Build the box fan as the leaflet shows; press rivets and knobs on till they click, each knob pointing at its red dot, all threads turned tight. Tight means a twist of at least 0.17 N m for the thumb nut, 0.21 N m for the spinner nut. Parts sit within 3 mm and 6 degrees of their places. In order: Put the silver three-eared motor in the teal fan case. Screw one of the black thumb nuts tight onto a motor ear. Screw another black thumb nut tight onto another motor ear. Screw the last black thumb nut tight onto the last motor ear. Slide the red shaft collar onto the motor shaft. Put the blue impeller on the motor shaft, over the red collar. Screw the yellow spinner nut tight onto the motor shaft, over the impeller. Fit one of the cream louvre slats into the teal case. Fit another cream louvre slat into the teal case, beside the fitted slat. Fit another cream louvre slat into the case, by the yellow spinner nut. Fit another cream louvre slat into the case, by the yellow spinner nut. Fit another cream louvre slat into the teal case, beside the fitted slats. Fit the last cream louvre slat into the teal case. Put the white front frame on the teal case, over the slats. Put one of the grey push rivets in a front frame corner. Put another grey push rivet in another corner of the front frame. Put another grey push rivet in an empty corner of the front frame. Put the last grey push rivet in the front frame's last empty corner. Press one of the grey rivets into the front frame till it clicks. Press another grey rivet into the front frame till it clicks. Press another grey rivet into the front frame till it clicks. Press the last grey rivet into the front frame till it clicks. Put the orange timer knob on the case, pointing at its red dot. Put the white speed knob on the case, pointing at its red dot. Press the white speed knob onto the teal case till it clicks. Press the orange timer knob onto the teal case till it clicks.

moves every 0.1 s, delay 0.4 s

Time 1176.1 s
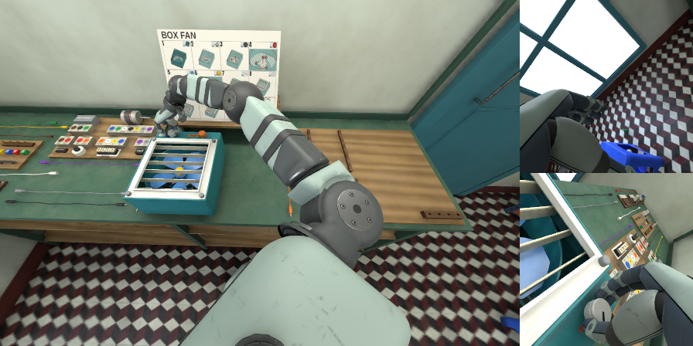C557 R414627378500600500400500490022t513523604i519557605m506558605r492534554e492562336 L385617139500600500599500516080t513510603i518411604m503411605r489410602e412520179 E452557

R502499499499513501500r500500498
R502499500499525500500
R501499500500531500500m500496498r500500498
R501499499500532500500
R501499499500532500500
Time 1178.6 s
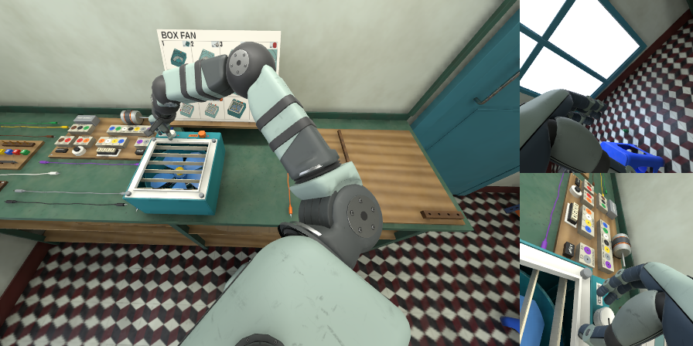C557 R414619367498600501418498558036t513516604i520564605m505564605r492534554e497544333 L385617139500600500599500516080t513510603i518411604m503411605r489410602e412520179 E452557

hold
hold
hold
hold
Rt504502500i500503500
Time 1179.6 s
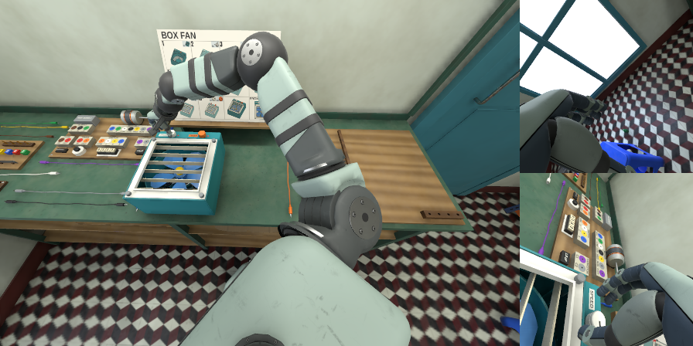C557 R415616368492600505416491553037t514515605i520565605m505564605r492534555e502541335 L385617139500600500599500516080t513510603i518411604m503411605r489410602e412520179 E452557

Rt488528479i500508493m499516487
Rt494509492i499498502m499504496
Rt497496504i495483514m499482512r500497502
Rt493482511i492456523m499442516r502463514
Rt483470511i493434518m501416490r504427499
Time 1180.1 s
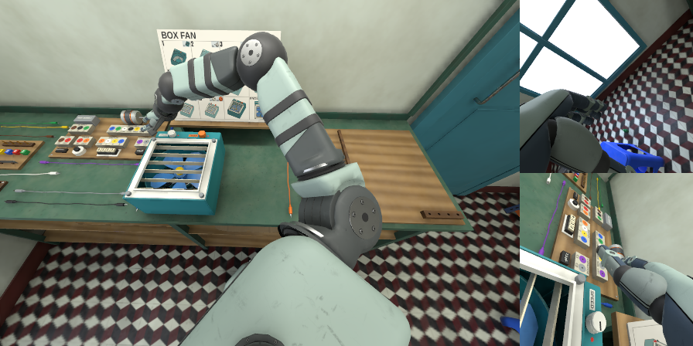C557 R415616368492600505416491553029t556579568i523617585m504625590r486609593e502541335 L385617139500600500599500515080t513510603i518411604m503411605r489410602e412520179 E452557

Rt473462502i497442508m502430466r505426469
Rt476468495i499465499m502464462r505453459
Rt484479496i500487498
Rt493491497
Rt496495497i500498499m500499495r500499494
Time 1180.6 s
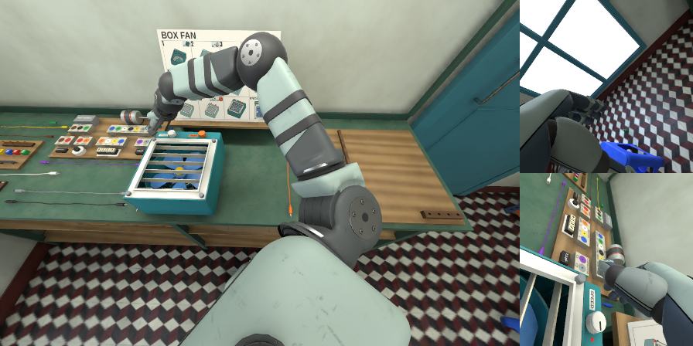C557 R415616368492600505416491553000t540565575i514568608m503556596r488563598e502541335 L385617139500600500599500516080t513510603i518411604m503411605r489410602e412520179 E452557

R502499498t497498498i501495498r500500495
R502498493
R502497504501499501500i500499500
R502497528
R503503536500499501500i500499500
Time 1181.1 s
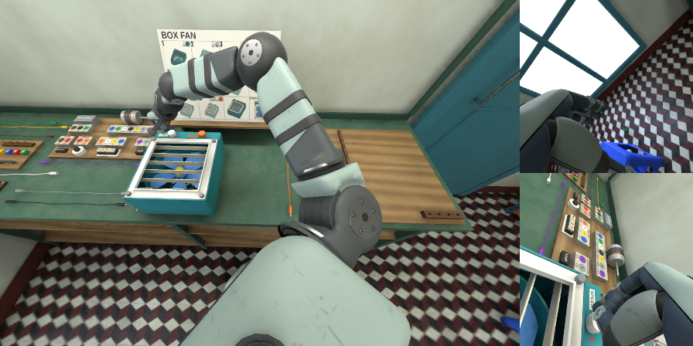C557 R415616368492600505416491553000t519538569i514544606m505537564r492534558e502541335 L385617139500600500599500516080t513510603i518411604m503411605r489410602e412520179 E452557

R503513524
R502514510
R501507502
hold
hold
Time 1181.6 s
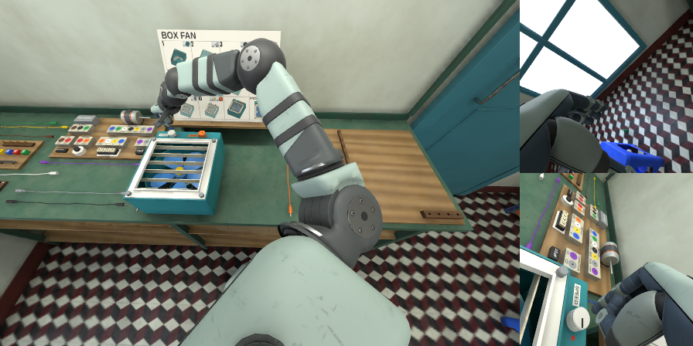C557 R415616377491599505415490552000t518538568i514541605m505536562r492534555e502543336 L385617139500600500599500515080t513510603i518411604m503411605r489410602e412520179 E452557

R502499500
hold
hold
R501499501
hold
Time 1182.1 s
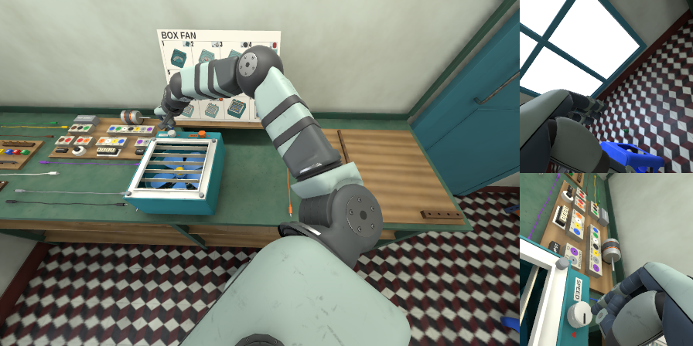C557 R415619378491599505415490552000t518538568i515541605m505536562r492534555e501546337 L385617139500600500599500516080t513510603i518411604m503411605r489410602e412520179 E452557

R502499500
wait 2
R501505501
R500510501
R500512501
R501510501
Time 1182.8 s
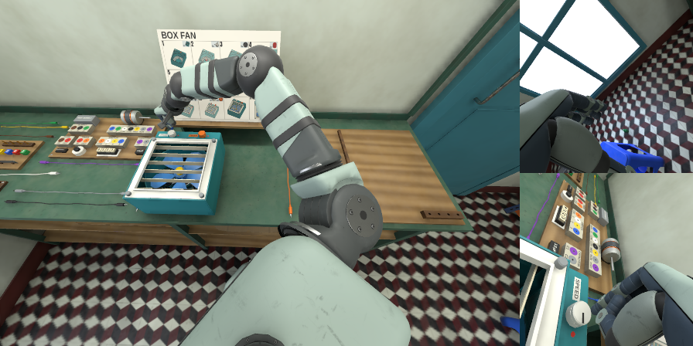C557 R416619379491599505415490552000t518538568i515541605m505536562r492534555e501546337 L385617139500600500599500516080t513510603i518411604m503411605r489410602e412520179 E452557

R501509500
R502512499500500500500i500499500
R503516499i500499500
R503520500
Ri500502501
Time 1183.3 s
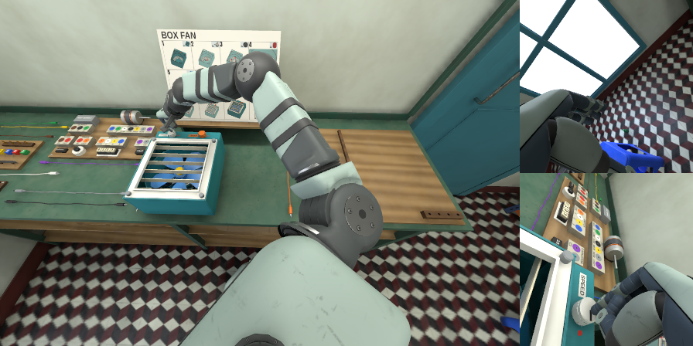C557 R415624379491599506415489552000t518538568i515540604m505536562r492534555e500549337 L385617139500600500599500515080t513510603i518411604m503411605r489410602e412520179 E452557

hold
R504519498
Ri499504501
R504518498
R504510498
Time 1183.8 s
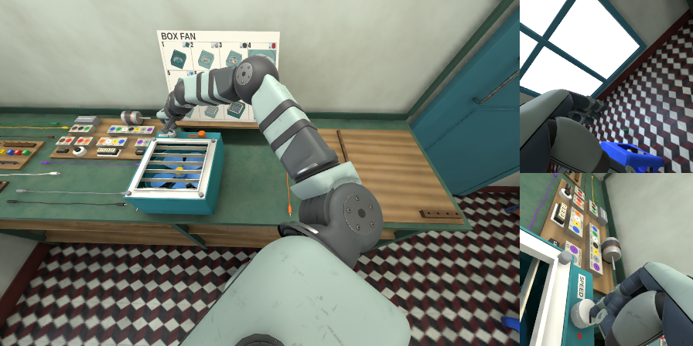C557 R413624381488599507416486552000t517537568i515537603m505536562r492534555e498551339 L384618140500600501599500515080t513510603i518411604m503411605r489410602e411520180 E452557

R504501499
R503493499i499503501
R504485498i499504501
R507480490i500502501
R512481482e514484501
R518488472e520483502
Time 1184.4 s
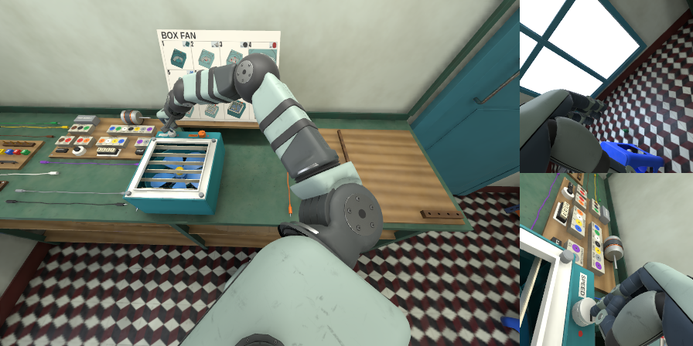C557 R415624380491599506415489552000t517537568i515538604m505536562r492534555e499550337 L385617139500600500599500516080t513510603i518411604m503411605r489410602e412520179 E452557

R524495466e524483502
R533498471
R540497483
R542497502500499500500
R539497520
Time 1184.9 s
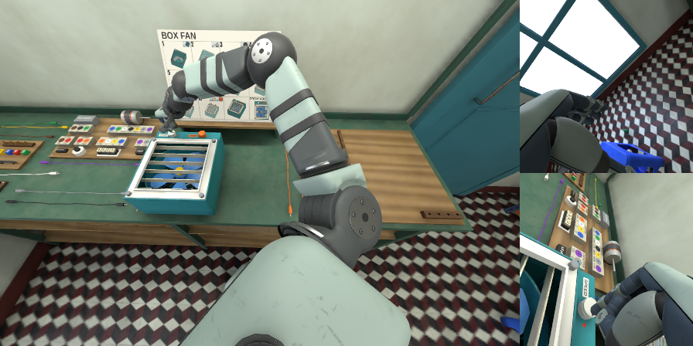C557 R421617370491599506415489552000t517537568i515540605m505536562r492534555e506542337 L385617139500600500599500516080t513510603i518411604m503411605r489410602e412520179 E452557

R531498532
R522501536
R513509525
R506515511
R502511502
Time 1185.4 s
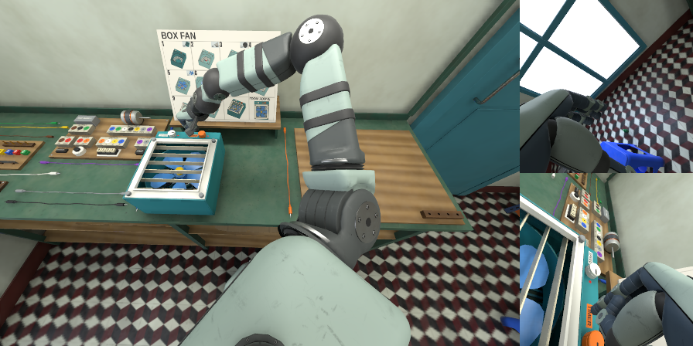C557 R440615370490599506415489551000t517537568i515540605m505536562r492534555e525537340 L385617139500600500599500516080t513510603i518411604m503411605r489410602e412520179 E452557

hold
R501500499
hold
hold
hold
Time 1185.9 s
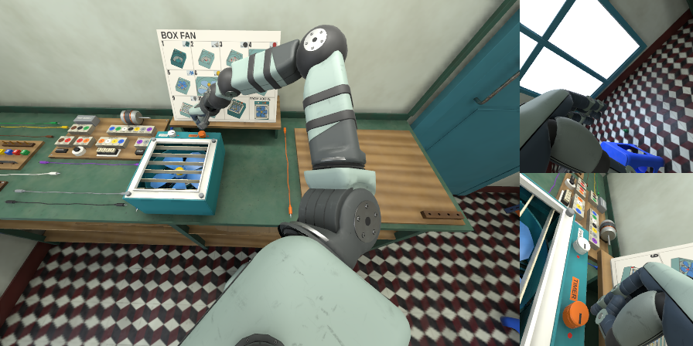C557 R445620378491599505415489551000t517537568i515540605m505536562r492534555e529541342 L385617139500600500599500515080t513510603i518411604m503411605r489410602e412520179 E452557

hold
R500499499
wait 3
R502505499
R502510498
R501511499
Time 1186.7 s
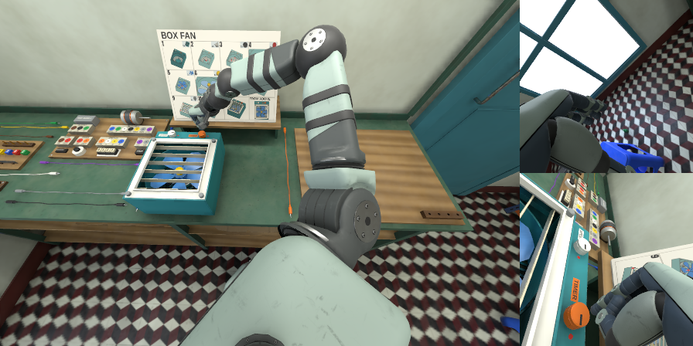C557 R444620378491599506415489551000t517537568i515540605m505536562r492534555e529541342 L385617139500600500599500516080t513510603i518411604m503411605r489410602e412520179 E452557

R501510499
R501509500
R502512499
R503517499e497511504
R503520500499499498500i499502501
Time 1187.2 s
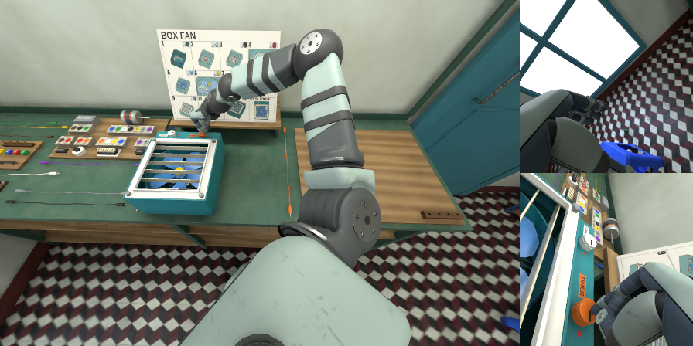C557 R445624378491599506415489551000t517537568i515540605m505536562r492534555e528542343 L385617139500600500599500516080t513510603i518411604m503411605r489410602e412520179 E452557

R504521500i499503501
Ri499503501
Ri499503501
Ri499504501
R505519498i499505502
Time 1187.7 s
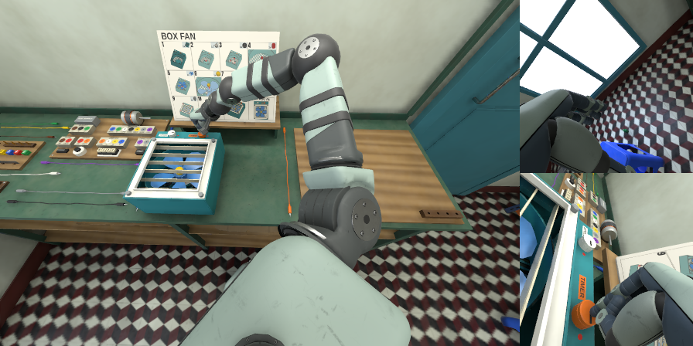C557 R443624380488599507415486551000t517537568i515537603m505536562r492534555e527545345 L384617140500600501599500515080t513510603i518411604m503411605r489410602e411520180 E452557

R506511498498500496500i499506502
R506502498i499505502
R504494499i499504501
R503487497i499503501
R502480484500501500500i500501500
R502477471499502499500i500501500
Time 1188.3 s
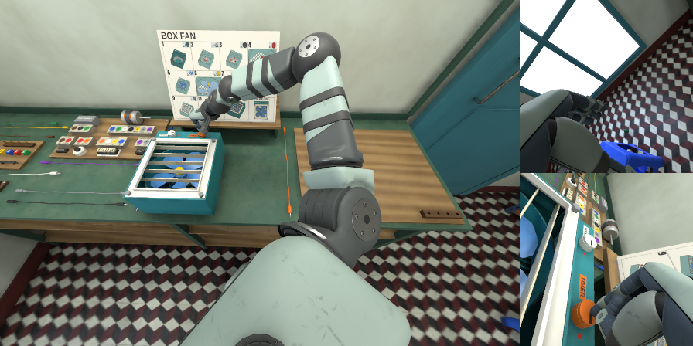C557 R444624379490599506415488551000t517537568i515539604m505536562r492534555e528544344 L385617139500600500599500516080t513510603i518411604m503411605r489410602e411520180 E452557

R502472463498503497500i500499500
R502467466498504496500i500498500
R503464492497504495500i500498499
R504467519497504496500i500499500
R503486525498503497500
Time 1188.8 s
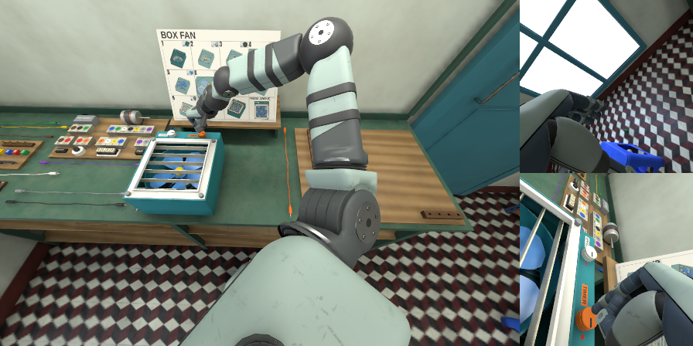C557 R445615370493600504416491553000t517537568i514542605m505536562r492534555e530538341 L385617139500600500599500516080t513510603i518411604m503411605r489410602e412519179 E452557

R503506518499502498500
R502509508
hold
hold
hold
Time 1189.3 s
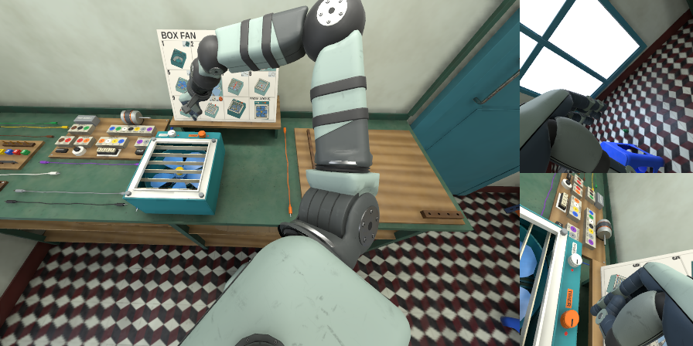C557 R446602371500600501419500559000t517537568i515540604m505536562r492534555e529529335 L385617139500600500599500516080t513510603i518411604m503411605r489410602e412520179 E452557

hold
hold
Rt500500502i500503501m500500501
Rt500499513i499515504m500501510r500499504
Rt498485530i499531503m499511528r499501521
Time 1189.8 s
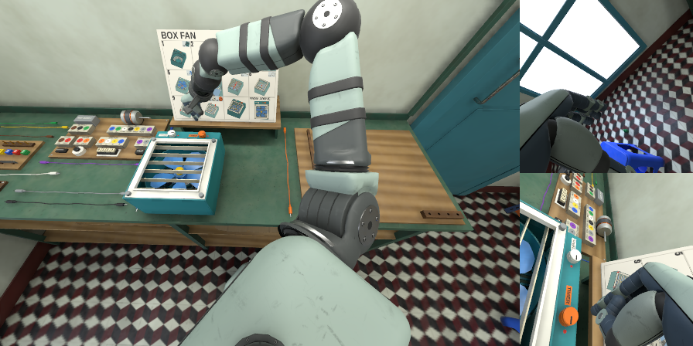C557 R446604372500600501419500559000t517537568i514540605m505536562r492534555e528530336 L385617139500600500599500516080t513510603i518411604m503411605r489410602e412520179 E452557

Rt496462534i501541500m498537540r498523543
Rt496456524i503535498m499549533r497546543
Ri504524496m500539516r499555526
Rt499482499m500522502r500535507
Rt499493498m500511499r500518498
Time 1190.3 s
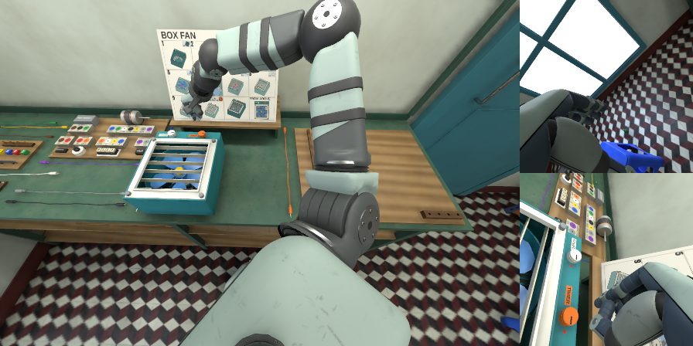C557 R446604372500600501419500559004t517532588i514558608m504539581r491532567e528530336 L385617139500600500599500515080t513510603i518411604m503411605r489410602e412520179 E452557

Rr500507498
hold
Rt500499500i500501500m500501500r500502500
hold
hold
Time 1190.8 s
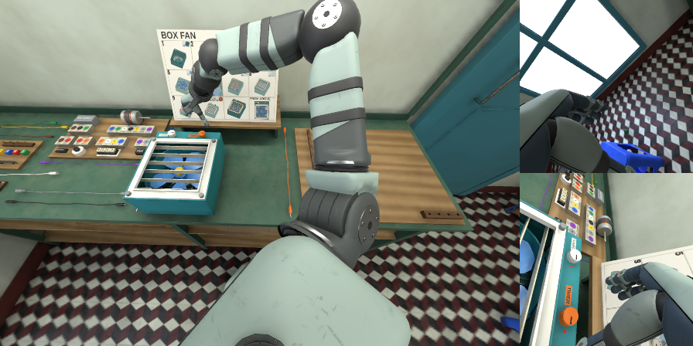C557 R446604372500600501419500559081t513491604i518588605m503588605r490587603e528530336 L385617139500600500599500515080t513510603i518411604m503411605r489410602e412520179 E452557

hold
hold
hold
hold
hold
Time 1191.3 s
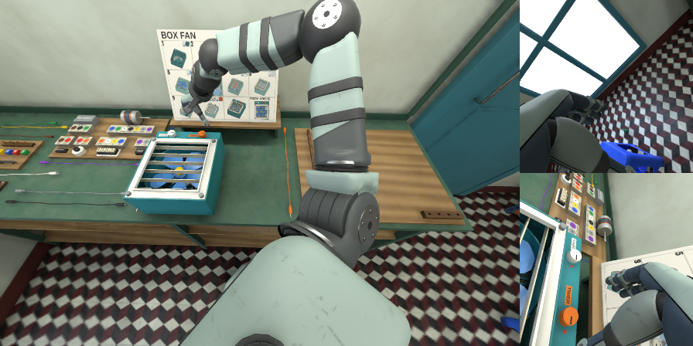C557 R446604372500600501419500559081t513489603i518588605m503590605r490590602e528530336 L385617139500600500599500516080t513510603i518411604m503411605r489410602e412520179 E452557

hold
hold
hold
hold
hold
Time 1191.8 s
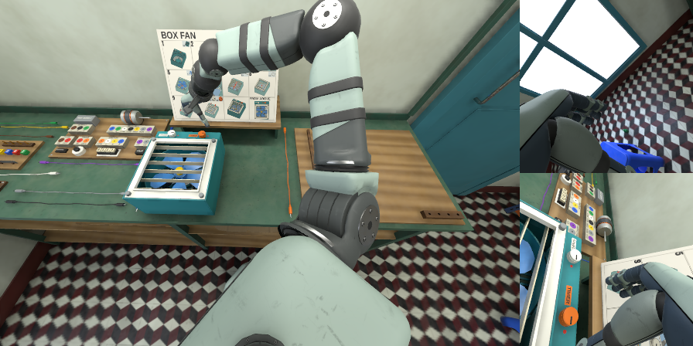C557 R446604372500600501419500559081t513490603i518588605m503590605r490590602e528530336 L385617139500600500599500516080t513510603i518411604m503411605r489410602e412520179 E452557

done
